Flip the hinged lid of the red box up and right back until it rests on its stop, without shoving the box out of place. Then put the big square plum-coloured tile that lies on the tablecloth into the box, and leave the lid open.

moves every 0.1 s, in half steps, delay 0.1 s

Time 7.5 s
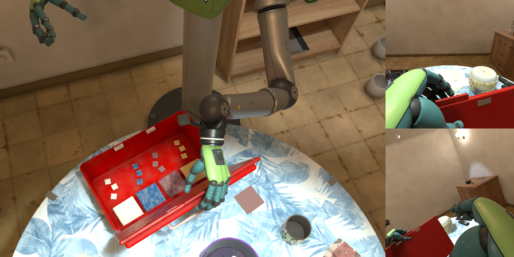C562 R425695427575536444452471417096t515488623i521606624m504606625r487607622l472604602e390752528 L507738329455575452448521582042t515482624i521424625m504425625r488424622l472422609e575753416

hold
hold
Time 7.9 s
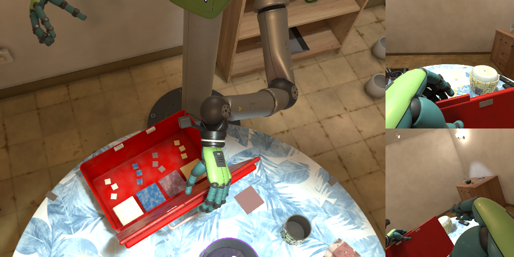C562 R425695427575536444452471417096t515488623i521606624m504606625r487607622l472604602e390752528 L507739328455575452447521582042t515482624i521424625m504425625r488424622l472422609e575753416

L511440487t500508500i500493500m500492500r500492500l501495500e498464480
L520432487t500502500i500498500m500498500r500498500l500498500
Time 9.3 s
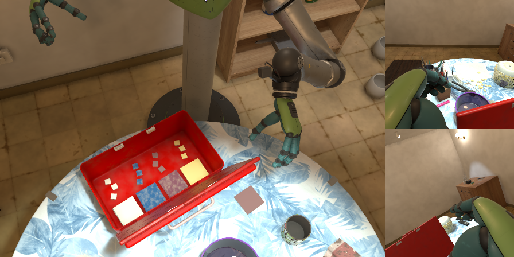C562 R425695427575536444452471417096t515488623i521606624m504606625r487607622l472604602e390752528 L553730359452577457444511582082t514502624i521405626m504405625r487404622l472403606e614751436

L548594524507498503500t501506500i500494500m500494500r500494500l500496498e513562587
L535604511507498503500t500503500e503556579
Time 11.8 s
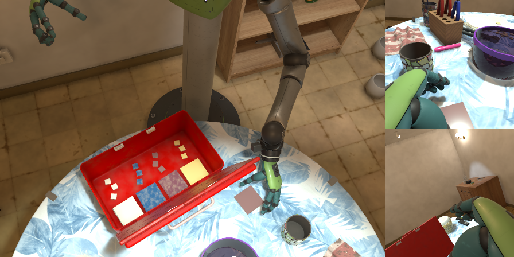C562 R425695427575536444452471417096t515488623i521606624m504606625r487607622l472604602e390752528 L559816357449579465443500582096t515510624i521397625m504401625r487398622l472398603e601783473

Lm502550455r502559458l507559485
Li497496498m502530461r502536450l506552457
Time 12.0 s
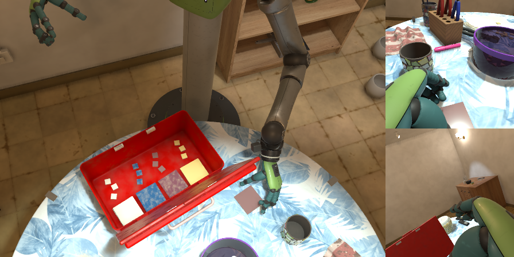C562 R425695427575536444452471417096t515488623i521606624m504606625r487607622l472604602e390752528 L559816357449579465443500582079t515511623i517397625m505438610r488437614l474423610e601783473

Lt500501500r502512467l505524456
Lm500502493r501501488l500503472
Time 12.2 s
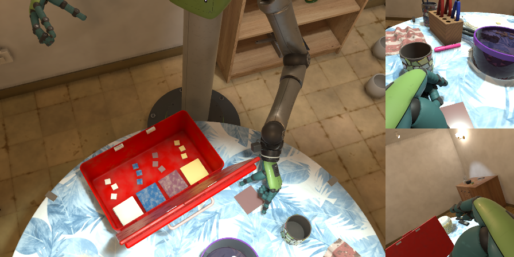C562 R425695427575536444452471417096t515488623i521606624m504606625r487607622l472604602e390752528 L559816357449579465443500582070t515512623i516396624m506456581r489460576l480462577e601783473

Li500497499m500500494l500500493
Lt500499500i500498499r500499495l500500496
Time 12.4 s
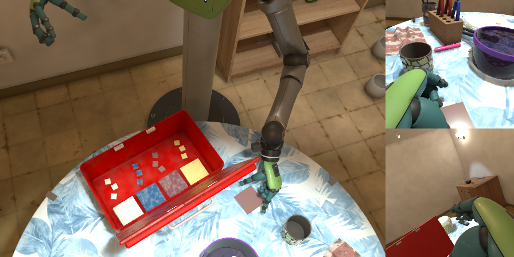C562 R425695427575536444452471417096t515488623i521606624m504606625r487607622l472604602e390752528 L559816357449579465443500582070t515512623i515398625m506457578r490460571l479461562e601783473

L500502500t500498501r500500498
L500506500i500499500r500500498l500500499
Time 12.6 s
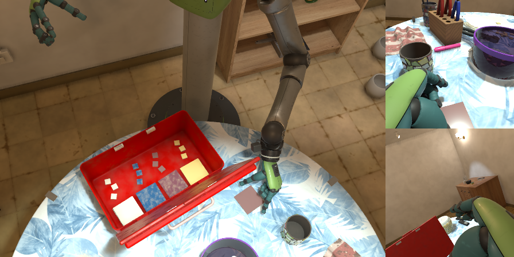C562 R425695427575536444452471417096t515488623i521606624m504606625r487607622l472604602e390752528 L559816357449579465443500582069t515511623i515398625m506456574r490460568l479462561e601783473

L500510502r500500498l500499499
L500510502500500498500r500500498
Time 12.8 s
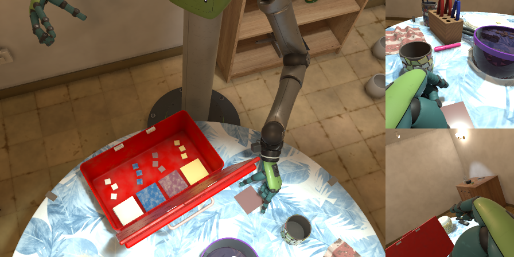C562 R425695427575536444452471417096t515488623i521606624m504606625r487607622l472604602e390752528 L559817357449579465443500582068t515510624i515398625m506456574r490460568l479462560e601784473

L500510502
L500510500
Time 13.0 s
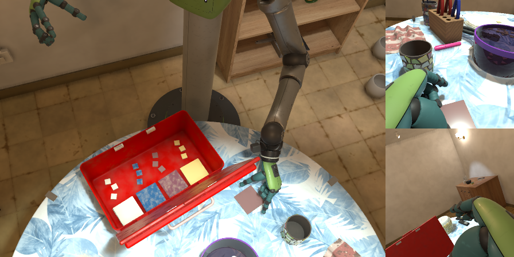C562 R425695427575536444452471417096t515488623i521606624m504606625r487607622l472604602e390752528 L559818357450579465443500582069t515510624i515397625m506456574r490460566l478461559e601784474

L500510500
L500510502
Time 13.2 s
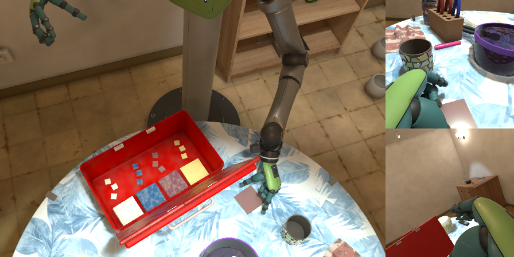C562 R425695427575536444452471417096t515488623i521606624m504606625r487607622l472604602e390752528 L559819357450579465443500582069t515510624i515397625m506456574r490460566l478461559e600784474

L500510502
L500510502
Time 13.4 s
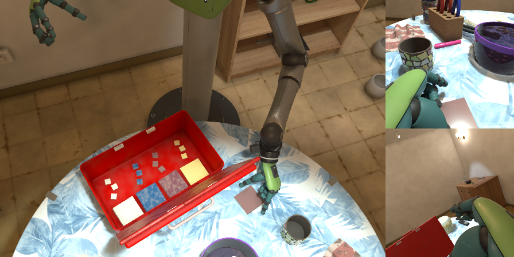C562 R425695427575536444452471417096t515488623i521606624m504606625r487607622l472604602e390752528 L559820357450579465443500582069t515510624i515397625m506456574r490460566l478461559e600784474

L500508502
L500510502
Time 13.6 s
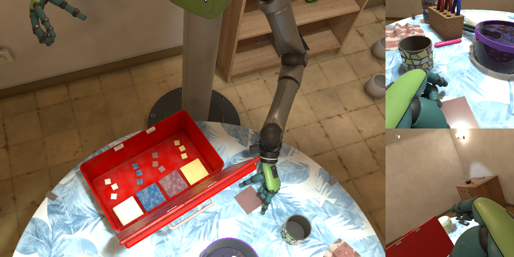C562 R425695427575536444452471417096t515488623i521606624m504606625r487607622l472604602e390752528 L559821357450579465443500582069t515510624i515397625m506456574r490460566l478461559e600785475

L500510500
L500510500
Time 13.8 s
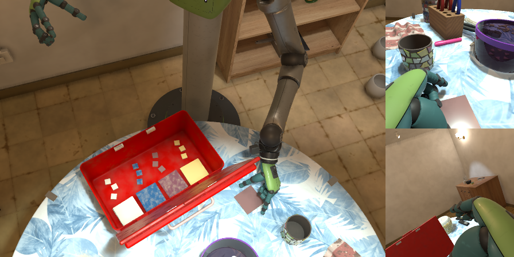C562 R425695427575536444452471417096t515488623i521606624m504606625r487607622l472604602e390752528 L559822358450579465443500582069t515510624i515397625m506456574r490460566l478461559e600785475

L500508500
L500510500
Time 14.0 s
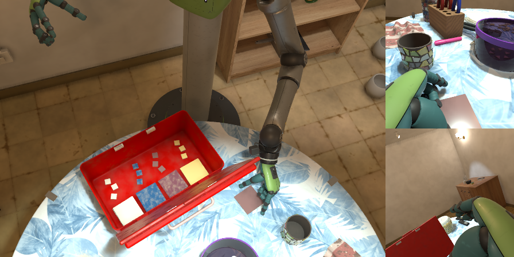C562 R425695427575536444452471417096t515488623i521606624m504606625r487607622l472604602e390752528 L559823358450579465443500582069t515510624i515397625m506456574r490460566l478461559e599785475

L500510500
L500510500
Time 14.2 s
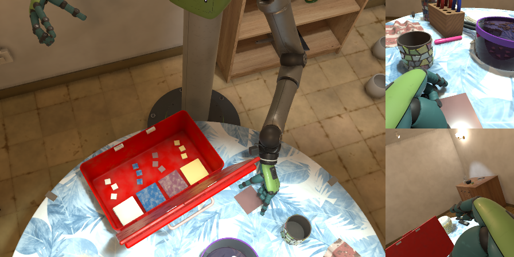C562 R425695427575536444452471417096t515488623i521606624m504606625r487607622l472604602e390752528 L559824357450579465443500582069t515510624i515397625m506456574r490460566l478461559e599785475

L500510500
L500510500
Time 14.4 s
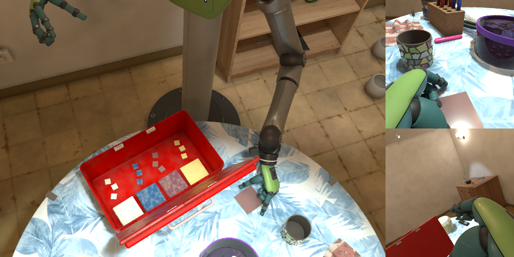C562 R425695427575536444452471417096t515488623i521606624m504606625r487607622l472604602e390752528 L559825358450579465443500582069t515510624i515397625m506456574r490460566l478461559e599785475

L500510500
L500500500
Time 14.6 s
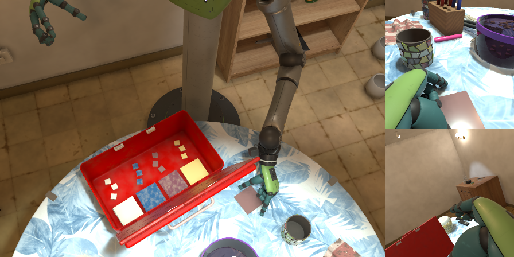C562 R425695427575536444452471417096t515488623i521606624m504606625r487607622l472604602e390752528 L559826357450579465443500582069t516511624i515397625m506456574r490460566l478461559e598785475

hold
hold
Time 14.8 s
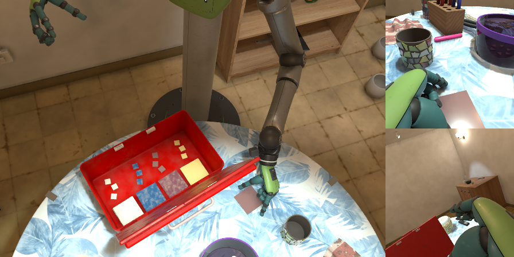C562 R425695427575536444452471417096t515488623i521606624m504606625r487607622l472604602e390752528 L559826358450579465443500582069t516510624i515397625m506456574r490460566l478461559e598785475

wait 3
Lt500496501i500503501
Lt500491501i500509501
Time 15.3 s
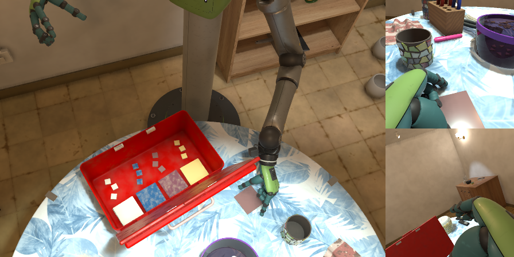C562 R425695427575536444452471417096t515488623i521606624m504606625r487607622l472604602e390752528 L559826357450579465443500582069t515510624i515397625m506456574r490460566l478461559e598785475

Lt500486501i500513501
Lt499487500i500511500
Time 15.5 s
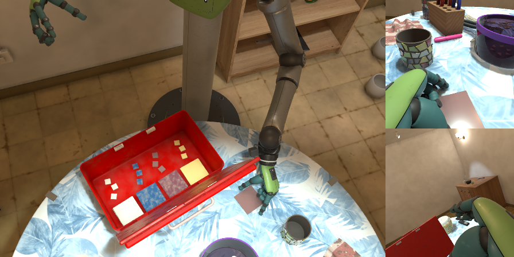C562 R425695427575536444452471417096t515488623i521606624m504606625r487607622l472604602e390752528 L559826358450579465443500582061t516506624i515404626m506456574r490460566l478461559e598785475

Lt499488500i500510500
Lt498488500i499510500
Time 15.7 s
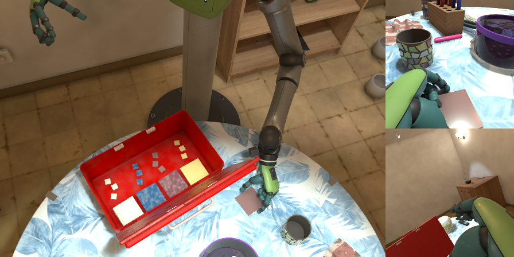C562 R425695427575536444452471417096t515488623i521606624m504606625r487607622l472604602e390752528 L559826357450579465443500582050t517498624i516410626m506456574r490460566l478461559e598785475

L500504500t498497500i499500500
Lt499492500i500506500m500500499r500500499
Lm500500498r500499498l501500499
Lt499491500m500500497r500500497l501500498
Li500506500r500500498
hold
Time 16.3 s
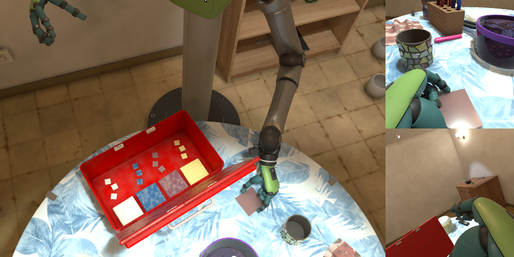C562 R425695427575536444452471417096t515488623i521606624m504606625r487607622l472604602e390752528 L559826357450579464443500582045t517495624i515413626m506456572r490460564l479461558e598785475

hold
L500500500
hold
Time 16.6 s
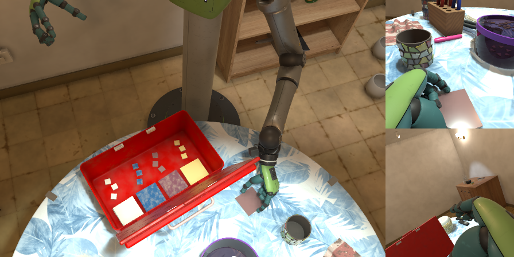C562 R425695427575536444452471417096t515488623i521606624m504606625r487607622l472604602e390752528 L559826357450579464443500582045t517494624i515413626m506456571r490460563l479461557e598785475

Lt498492500i500507500m500500499r500499499l500500499
L500502502t498491500i500508500
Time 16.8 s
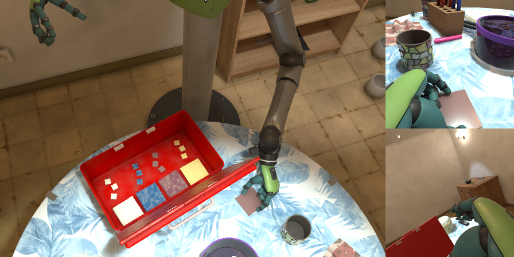C562 R425695427575536444452471417096t515488623i521606624m504606625r487607622l472604602e390752528 L559825357450579464443500582038t517489624i515416626m506456571r490460563l479461557e598785475

L500500502t498491499i500509499m500500499r500499498
L500498500t499490499i500508499m500500499l500500499
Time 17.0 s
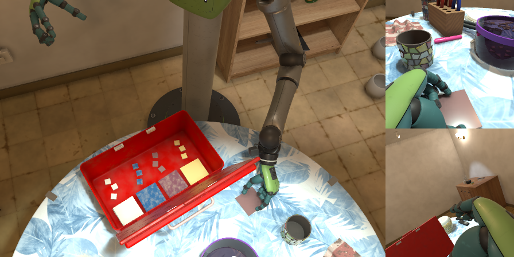C562 R425695427575536444452471417096t515488623i521606624m504606625r487607622l472604602e390752528 L559825358450579464443500582036t517488625i516418626m506456570r490459563l479460556e598785475

L500496500t499489499i500510499m500500499
L500492500t500488499i501511499m500500498r500500499l500499499
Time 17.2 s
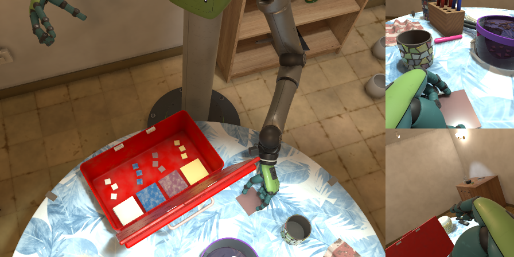C562 R425695427575536444452471417096t515488623i521606624m504606625r487607622l472604602e390752528 L559825358450579465443500582036t516488624i515418625m506456570r490459562l479460556e598785475

L500484500t500487499i501512499l500499499
L500478500t500485498i501514499r500500499
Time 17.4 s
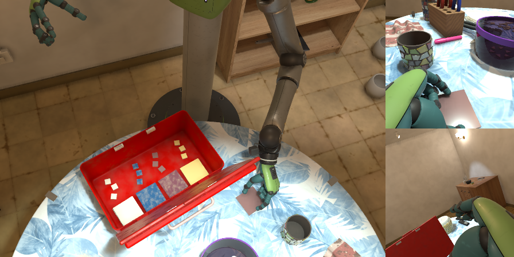C562 R425695427575536444452471417096t515488623i521606624m504606625r487607622l472604602e390752528 L559824358450579465443500582036t515488624i515418625m506456568r490459561l479460555e599785475

L500470500
L499458504t501483498i501516498m500500499r499499498l500500499
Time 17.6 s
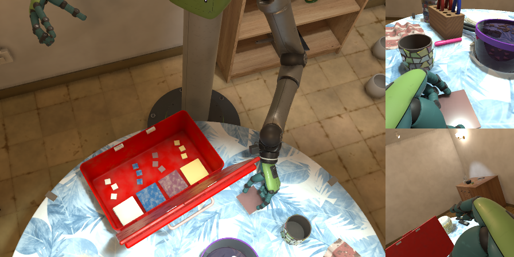C562 R425695427575536444452471417096t515488623i521606624m504606625r487607622l472604602e390752528 L559821358450579465443500582036t515488624i515417625m506456568r490459561l478460555e599785475

L501440522498496502500t501482498i501518498
L501428543497492503500
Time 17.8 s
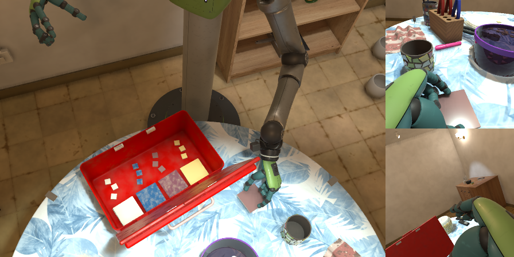C562 R425695427575536444452471417096t515488623i521606624m504606625r487607622l472604602e390752528 L559816358450579464442500582036t515487624i515417626m506456567r490458560l478459554e600784475

L501422561495488505500t501480497i502520497m500500498r500500499l501500499e507504552
L502424573495484507500t501479496i502521497e502504563
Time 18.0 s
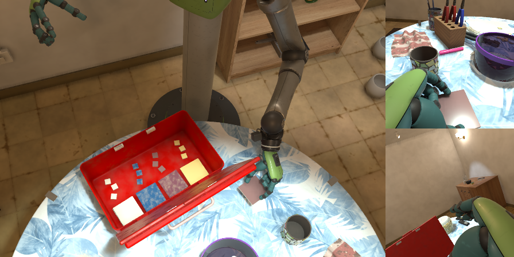C562 R425695427575536444452471417096t515488623i521606624m504606625r487607622l472604602e390752528 L559808364450577461439501579036t515487625i515417626m506456567r490458559l478459554e601785479

L503426577495484507500t501478496i502522497r500499499
L501426578495484505500t502476496i502524496m500499499r500499499l500499499
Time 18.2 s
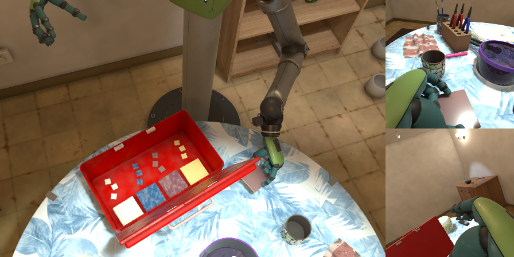C562 R425695427575536444452471417096t515488623i521606624m504606625r487607622l472604602e390752528 L560799372451575457434501575036t515487625i515417626m506456565r490458559l479459553e601785486

L493424577495484505500
L475428571495486505500t502474495i502526495m500499499r500500499l500499499
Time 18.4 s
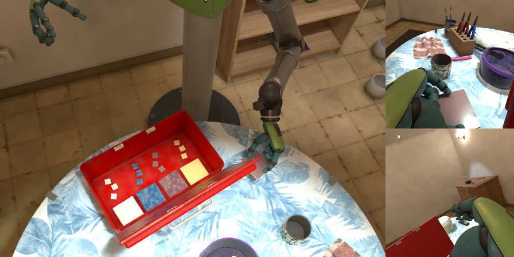C562 R425695427575536444452471417096t515488623i521606624m504606625r487607622l472604602e390752528 L560791380452574452430501571036t515487625i515417626m506455565r490458558l478459553e600786492

L446440553498490502500e458518503
L417458531503496497500t502472494i502528495m500500499r500499498l500500499e447524465
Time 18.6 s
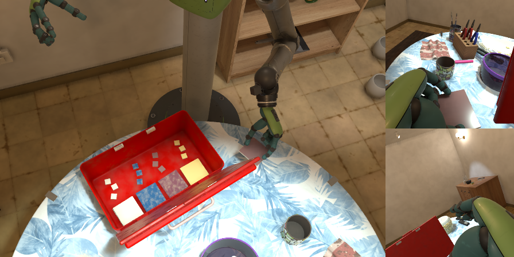C562 R425695427575536444452471417096t515488623i521606624m504606625r487607622l472604602e390752528 L557783387454572448426501568036t515487625i515417626m506455564r490458558l478458552e596787497

L399478506505504495500
L392492492507508494500
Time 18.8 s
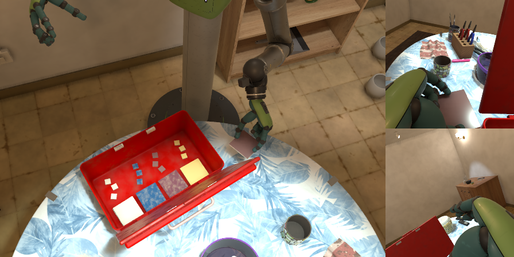C562 R425695427575536444452471417096t515488623i521606624m504606625r487607622l472604602e390752528 L547780390455573449426501567036t515487625i515417626m506455564r490457557l478458552e590790494

L392498483509510494500
L392498483508510492500e439506419
